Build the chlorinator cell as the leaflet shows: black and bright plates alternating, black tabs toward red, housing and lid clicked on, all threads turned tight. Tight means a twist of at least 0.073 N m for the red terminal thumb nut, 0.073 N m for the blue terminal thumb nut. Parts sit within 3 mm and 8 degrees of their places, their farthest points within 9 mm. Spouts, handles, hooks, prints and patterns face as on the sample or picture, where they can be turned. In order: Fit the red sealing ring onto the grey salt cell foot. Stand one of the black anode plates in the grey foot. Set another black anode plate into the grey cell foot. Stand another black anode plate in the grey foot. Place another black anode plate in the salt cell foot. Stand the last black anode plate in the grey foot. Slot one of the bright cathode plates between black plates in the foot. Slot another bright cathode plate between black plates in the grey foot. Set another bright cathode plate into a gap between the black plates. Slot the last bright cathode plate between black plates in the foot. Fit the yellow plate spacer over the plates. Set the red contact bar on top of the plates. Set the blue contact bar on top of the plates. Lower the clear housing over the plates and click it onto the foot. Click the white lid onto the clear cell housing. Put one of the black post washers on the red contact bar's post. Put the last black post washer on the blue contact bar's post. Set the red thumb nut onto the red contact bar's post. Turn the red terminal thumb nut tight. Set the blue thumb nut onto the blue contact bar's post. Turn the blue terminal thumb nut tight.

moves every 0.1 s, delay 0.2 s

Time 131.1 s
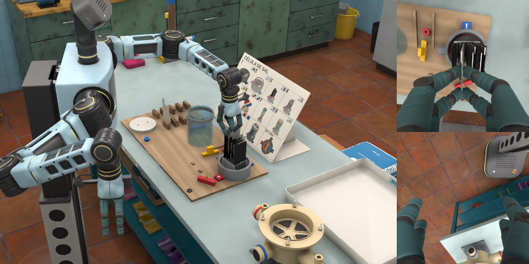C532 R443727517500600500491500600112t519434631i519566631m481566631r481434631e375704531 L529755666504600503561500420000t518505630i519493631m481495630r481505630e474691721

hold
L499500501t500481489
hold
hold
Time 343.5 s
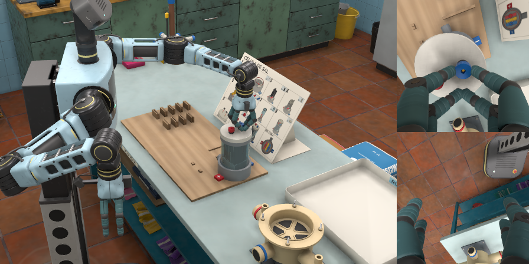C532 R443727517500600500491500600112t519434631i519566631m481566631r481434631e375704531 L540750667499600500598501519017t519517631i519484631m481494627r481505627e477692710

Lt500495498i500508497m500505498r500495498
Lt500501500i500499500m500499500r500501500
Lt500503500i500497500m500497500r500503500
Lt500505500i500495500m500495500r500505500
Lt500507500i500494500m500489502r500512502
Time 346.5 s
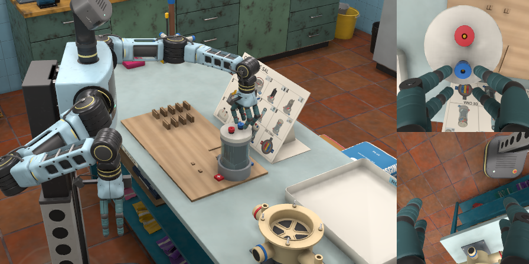C532 R443727517500600500491500600112t519434631i519566631m481566631r481434631e375704531 L543749674500600500437500578026t519521631i519479631m481479631r481521631e477693713

Lt500496499i500507498m500505499r500497499
L499500501500503500500t500488496i500516494m500515494r500487495
L500500499499515500500t500481492i500525488m500523488r500478489
L501500496499531500500t500479490i500529485m500523487r500477487
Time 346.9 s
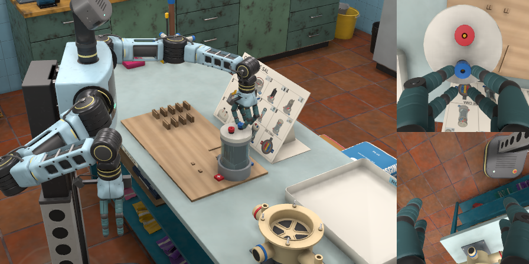C532 R443727517500600500491500600112t519434631i519566631m481566631r481434631e375704531 L543749674500600500437500578020t519517631i519482632m481486631r481514631e477693713

L502499493499549499500t500480491m500516491r500484491
L501499491500562499500t500481492i500528486m500515492
L500499489500570499500r500485492
L498499489500574500500
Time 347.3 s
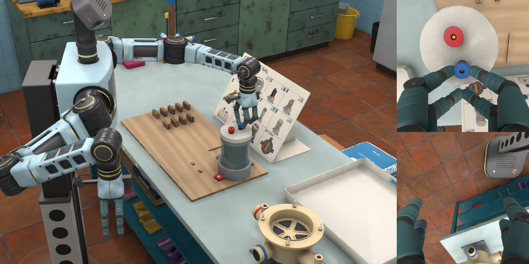C532 R443727517500600500490500600112t519434631i519566631m481566631r481434631e375704531 L544750673500600499467501595017t519515631i519482631m481495627r481505627e477693712

L496499489500575500500
L494499490500574500500
L492500492500568500500t499482492m500514492r500486492
L491499495500561500500t499482493i500528487m500514493
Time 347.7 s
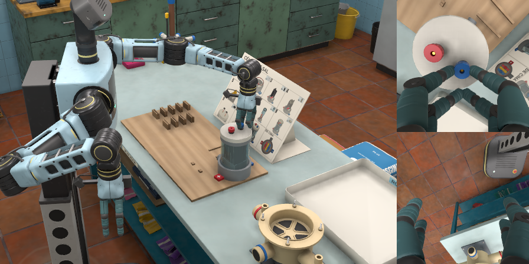C532 R443727517500600500491500600112t519434631i519566631m481566631r481434631e375704531 L543750669499600500544501590017t519515631i519482631m481495627r481505627e478693709

L491499496500555500500
L491499498500550500500
L493499499500536500500
L496500500500521500500t500483493i500526487m500513493r500487493
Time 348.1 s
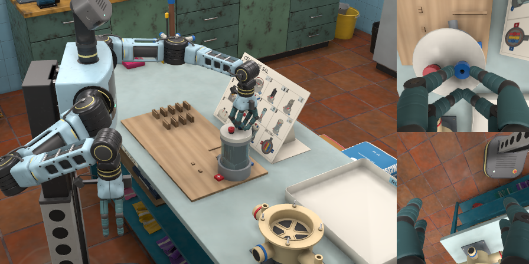C532 R443727517500600500491500600112t519434631i519566631m481566631r481434631e375704531 L541750667499600500590501543017t518516631i519482632m481495627r481505627e477692709

hold
Li500525489m500512494r500488494
L498499501t500484494m500511494
hold
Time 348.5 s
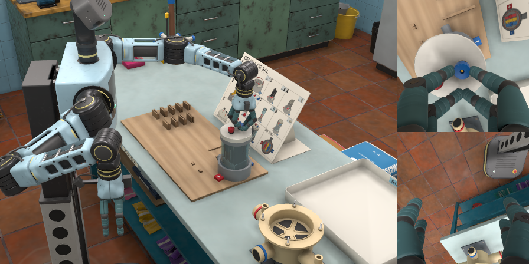C532 R443727517500600500491500600112t519434631i519566631m481566631r481434631e375704531 L540750667499600501598501519017t518516631i519482632m481495627r481506627e477692710

Lr500489494
Lt500488496i500519493m500508496r500491496
Lt500496499i500507498m500503499r500497499
Lt500501500i500499500m500499500r500501500
Lt500503500i500497500m500497500r500503500
Lt500505500i500495500m500495500r500505500
Lt500507500i500494499m500488502r500511502
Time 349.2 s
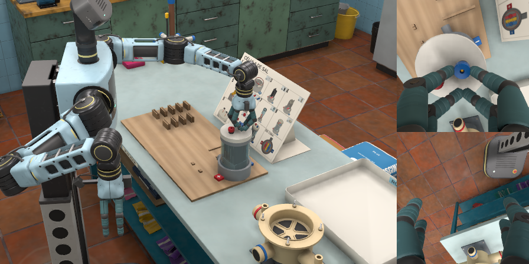C532 R443727517500600500491500600112t519434631i519566631m481566631r481434631e375704531 L540749667499600501598501519020t518517631i519481632m481494628r481507628e477692710

L499500501i500497499m500487502r500512502
Lt500502499i500500499m500489502r500511502
Lm500493502
Lt500499500r500504501
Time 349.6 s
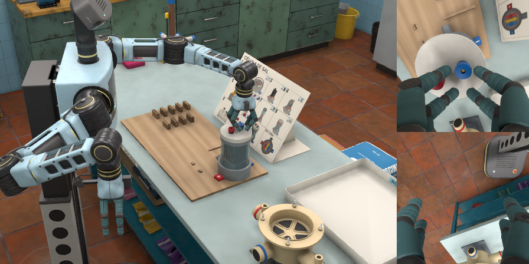C532 R443727517500600500491500600112t519434631i519566631m481566631r481434631e375704531 L540750667499600501598501519032t518524631i519475631m481484629r481516629e477692710

L499499501499498500500
L501499501499485500500
L504499503500468500500m500499500
L506499504500450500500r500501500
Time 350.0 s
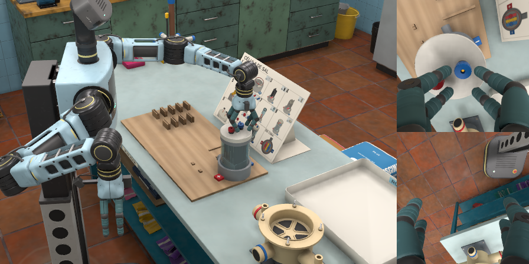C532 R443727517500600500491500600112t519434631i519566631m481566631r481434631e375704531 L540750667499600500598501520031t518523631i519476631m481478631r481522631e477692710

L507499506500438500500
L507499508500430499500
L506499511500427499500
L504500512500426500500
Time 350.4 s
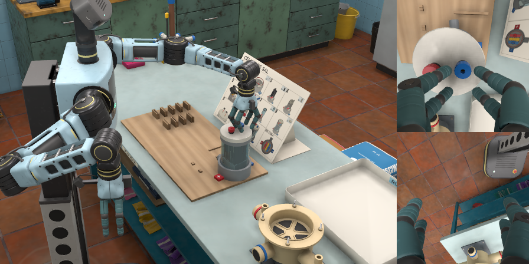C532 R443727517500600500491500600112t519434631i519566631m481566631r481434631e375704531 L542749668499600500580501559030t518523631i519476631m481477631r481523631e478692709

L501500513500426500500
L499500512500432500500
L497499510500439500500
L496499509500445500500
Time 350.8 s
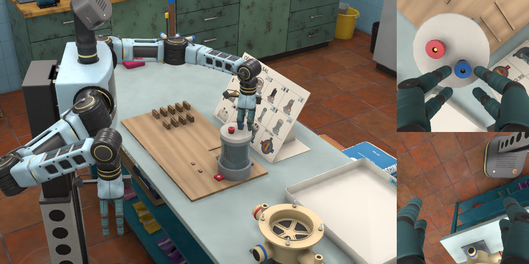C532 R443727517500600500491500600112t519434631i519566631m481566631r481434631e375704531 L544749671500600499514501599030t518523631i519476631m481477631r481523631e477693709

L496499508500450500500
L496499506500464500500
L497500504500479500500
hold
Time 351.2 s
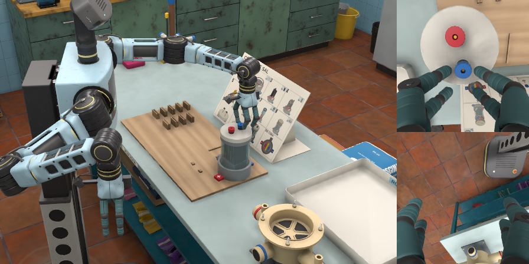C532 R443727517500600500491500600112t519434631i519566631m481566631r481434631e375704531 L543749674500600500452500588030t518523631i519476631m481477631r481523631e477693712

hold
hold
hold
Lt500494500i500506500m500506500r500495500
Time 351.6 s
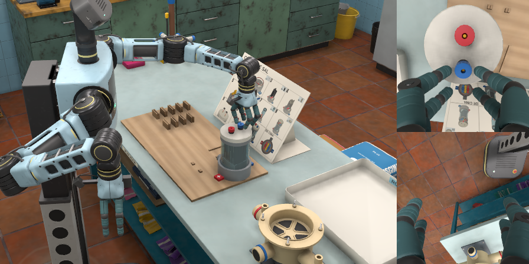C532 R443727517500600500491500600112t519434631i519566631m481566631r481434631e375704531 L543749674500600500437500578030t518523631i519476631m481477631r481523631e477693713

Lt500498500i500502500m500503500r500498500
Lt500492498i500512497m500512497r500488497
Lt500495500i500505500m500505500r500496500
Lt500498501i500501501r500497501
Lt500501500i500498500m500502501r500499501
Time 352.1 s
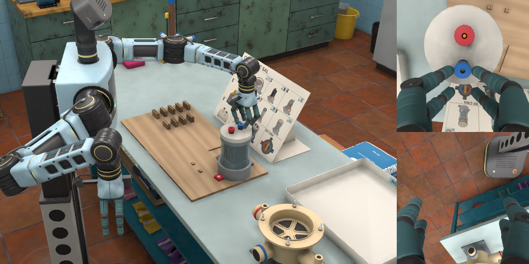C532 R443727517500600500491500600112t519434631i519566631m481566631r481434631e375704531 L543750674500600500437500578022t518519631i519481631m481481631r481519630e477693713

Lt500499499i500502499m500500501
Lt500491496i500514495m500510496r500490496
Lt500483494i500524490m500520490r500480491
Lt500480492i500529486m500525486r500476487
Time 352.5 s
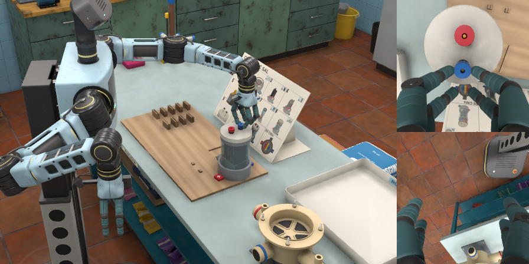C532 R443727517500600500491500600112t519434631i519566631m481566631r481434631e375704531 L543749674500600500437500578022t518518631i519481631m481486631r481515631e477693713

Lm500518489r500482490
Li500529486m500516491
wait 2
L499499501500502500500
L500499499500515500500
L501499497500531500500
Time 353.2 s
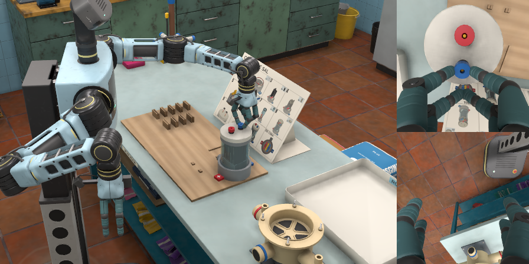C532 R443727517500600500491500600112t519434631i519566631m481566631r481434631e375704531 L543750674500600500437500578017t518516630i519482631m481495627r481506627e477693713

L502499493500550500500
L501500491500562500500
L500500489500570500500
L498500489500573500500
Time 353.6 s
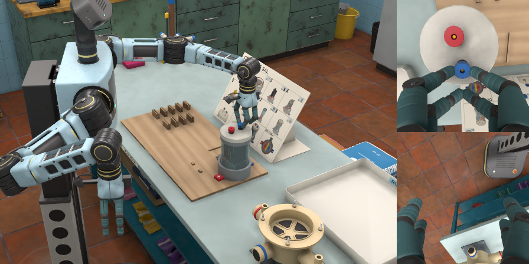C532 R443727517500600500491500600112t519434631i519566631m481566631r481434631e375704531 L544750673500600500468500595017t518516630i519482631m481495627r481506627e477693711

L495499490499575500500
L493499491499574500500
L492499492500568500500
L492500494500561500500
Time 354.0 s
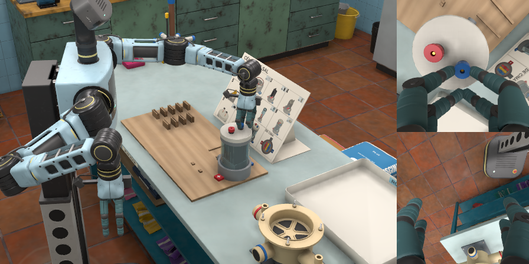C532 R443727517500600500491500600112t519434631i519566631m481566631r481434631e375704531 L543750669499600500544501590017t518516630i519482631m481495627r481506627e478693708

L491500496500555500500
L491499497500550500500
L493499499500536500500
L496499500500521500500
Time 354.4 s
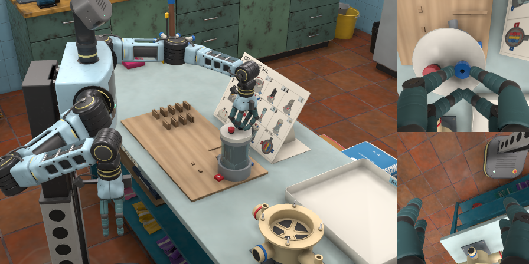C532 R443727517500600500491500600112t519434631i519566631m481566631r481434631e375704531 L541750667499600500590500543017t518516630i519482631m481495627r481506627e477692709

hold
hold
hold
hold
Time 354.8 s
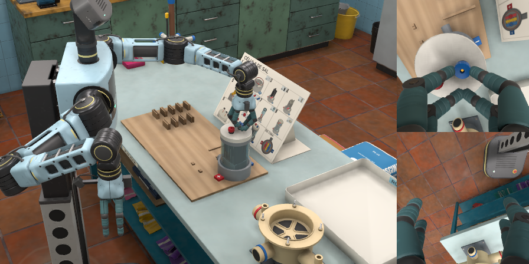C532 R443727517500600500491500600112t519434631i519566631m481566631r481434631e375704531 L540750667499600501598500520017t518516630i519482631m481495627r481506627e477692710

Lt500486495i500523491m500512494r500488494
Lt500495498i500508497m500504498r500496498
Lt500501500i500499500m500499500r500501500
Lt500503500i500497500m500497500r500503500
Lt500505500i500495500m500495500r500505500
Lt500507500i500494500m500488502r500511502
L498500501i500497500m500487503r500512503
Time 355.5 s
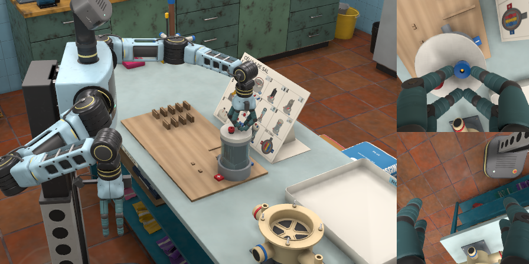C532 R443727517500600500491500600112t519434631i519566631m481566631r481434631e375704531 L540750667499600501598501519021t518517631i519480631m481494627r481507627e477692710

Lt500502501i500499500m500489503r500510503
L499500501499498500500i500501500m500493502r500507502
L501499502499485500500m500496501
L504499503500468500500
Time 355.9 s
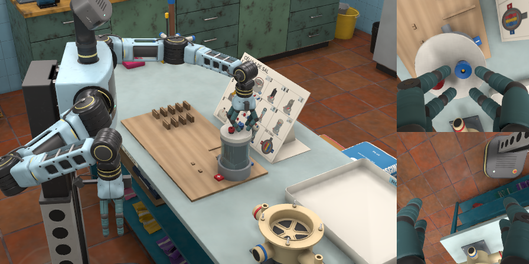C532 R443727517500600500491500600112t519434631i519566631m481566631r481434631e375704531 L540750667499600501598501519033t518524631i519475631m481481630r481519630e477692710

L506499504500450500500
L507499506500438500500m500499500r500501500
L507499508500431500500
L506500511500427500500
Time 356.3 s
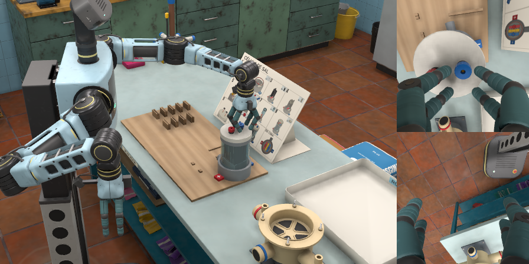C532 R443727517500600500491500600112t519434631i519566631m481566631r481434631e375704531 L541750667499600500589501545031t518524631i519476631m481478631r481522631e477692709

L504500512500426500500
L501500513500426500500
L499499512500432500500
L497499511500439500500
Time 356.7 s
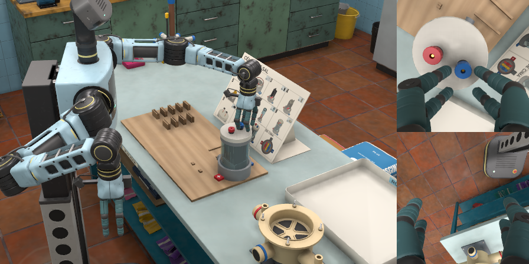C532 R443727517500600500491500600112t519434631i519566631m481566631r481434631e375704531 L544750670499600499533501594031t518524631i519476631m481477631r481523631e478693708

L496499509500445500500
L495499508500450500500
L496499506500464500500
L497500504500479500500
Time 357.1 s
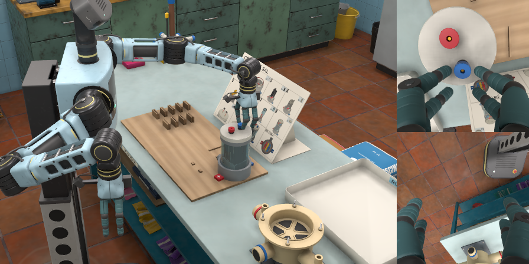C532 R443727517500600500491500600112t519434631i519566631m481566631r481434631e375704531 L544749673500600499465501594031t518524631i519476631m481477631r481523631e477693711

hold
hold
hold
hold
